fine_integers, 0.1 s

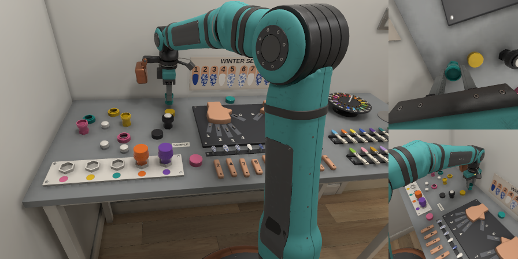R 645 380 55, 0 0 -100, -98 -18 0, 34. Camera -226 234 527, 81 3 -59, 8 -100 5
64468,38004,5465,24090,-20147,-4,3366

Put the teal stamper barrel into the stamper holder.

59162,39309,10582,23160,-21192,-8,2428
